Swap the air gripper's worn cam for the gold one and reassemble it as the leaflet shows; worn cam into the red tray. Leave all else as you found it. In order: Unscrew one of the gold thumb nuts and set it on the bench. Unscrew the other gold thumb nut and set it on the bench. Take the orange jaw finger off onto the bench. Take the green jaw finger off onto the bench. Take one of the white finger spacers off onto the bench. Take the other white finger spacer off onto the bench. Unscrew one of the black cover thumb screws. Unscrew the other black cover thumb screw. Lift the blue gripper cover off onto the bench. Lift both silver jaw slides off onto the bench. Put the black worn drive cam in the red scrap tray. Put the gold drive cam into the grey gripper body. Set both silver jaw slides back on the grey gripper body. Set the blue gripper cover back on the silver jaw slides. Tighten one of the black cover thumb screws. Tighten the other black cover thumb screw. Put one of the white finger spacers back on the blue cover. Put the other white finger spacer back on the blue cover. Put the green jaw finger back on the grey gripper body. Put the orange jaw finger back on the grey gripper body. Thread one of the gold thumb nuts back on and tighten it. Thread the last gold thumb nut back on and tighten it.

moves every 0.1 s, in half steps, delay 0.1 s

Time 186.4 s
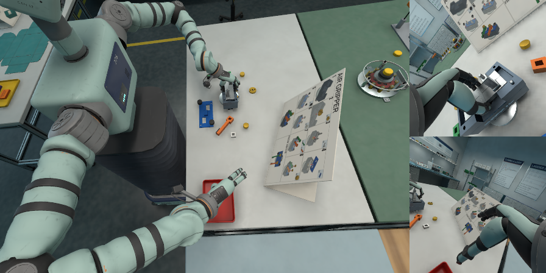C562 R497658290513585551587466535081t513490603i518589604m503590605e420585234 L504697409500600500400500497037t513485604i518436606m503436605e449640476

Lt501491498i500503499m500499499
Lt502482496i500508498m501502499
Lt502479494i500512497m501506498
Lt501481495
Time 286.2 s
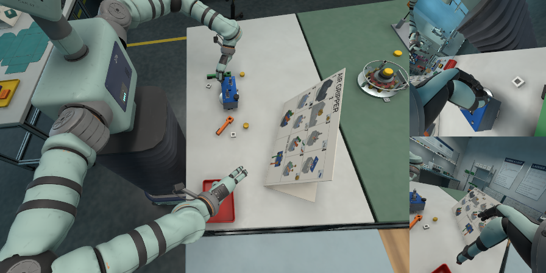C562 R497658292512585551587466536081t513490603i518589604m503590605e421585234 L496692425500600500549500587016t519474604i518446605m503445604e449629481

L502496496502588499500t491493498i499506498
L504496495503588500500t489494498m500503499
L504496495503582500500
L504494492502552499500t493494498i500505499m500503500
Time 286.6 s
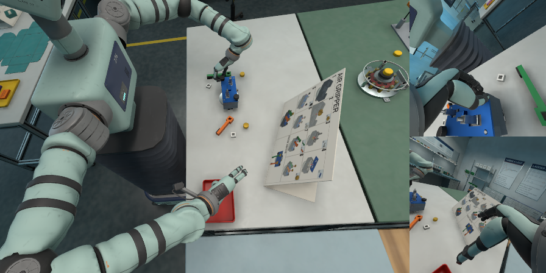C562 R497658292512585551587466536081t513490603i518589604m503590605e421585234 L496692425500600500592500538011t521470603i517448604m503445604e460629470

hold
hold
hold
Lt496498499i500503499m500502499
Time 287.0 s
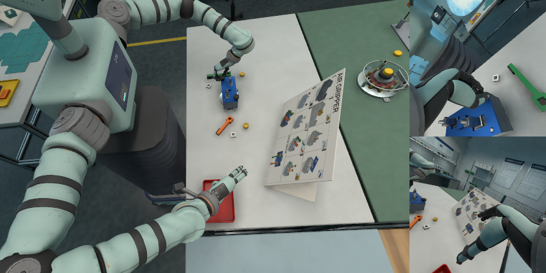C562 R497658292512585551587466536081t513490603i518589604m503590605e421585234 L496692425500600500597500524010t522469602i518447605m503445605e463629466

Lt499500500i500499500m500499500
Lt499501500
L501496494500500500500t498502500i500499500m500498500
Lt498503500i500498500m500498500
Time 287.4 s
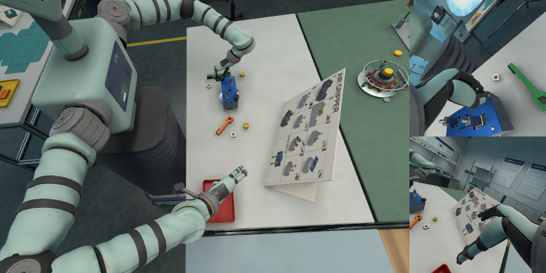C562 R498658292512585551587466536081t513490603i518589604m503590605e421585234 L496692425500600500597500524013t524470602i518445605m503444605e463629466

Lt498503500i499498500m500497500
Lt494512502i499492500m500492500
Lt490515502i499490500m500494500
Lt488516501i500494500
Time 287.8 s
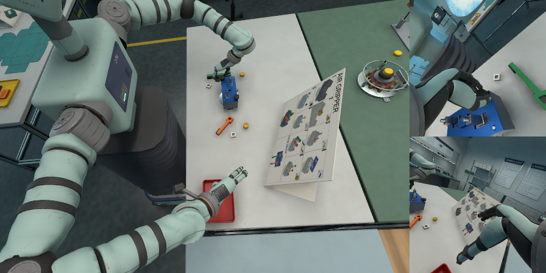C562 R498658291512585551587466536081t513490603i518589604m503590605e421585234 L497692424500600500597500524027t521478603i518439605m503438605e463629466

Lt494506500
Lt498501500
hold
hold
hold
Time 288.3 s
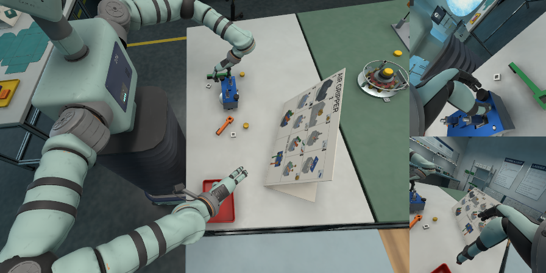C562 R498658291512585551587466536081t513490603i518589604m503590605e421585234 L497692424500600500597500524039t513487604i518435605m503436605e463629466

L497498500500480500500
L497496500500444500500
L497496502500420500500e466500542
L497498502499414498500
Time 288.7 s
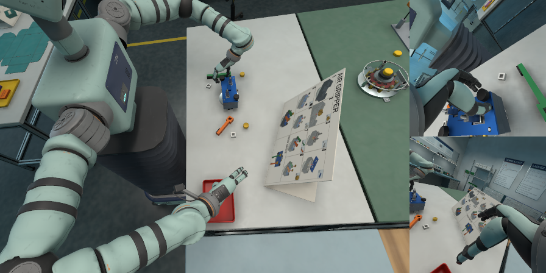C562 R498658291512585551587466536081t513490603i518589604m503590605e421585234 L497692424500600501586500550039t513486604i518435605m503436605e461629469

L498498504499414498500
L498498501500412500500
L497496500500412500500
L498496501497412500500e446484545
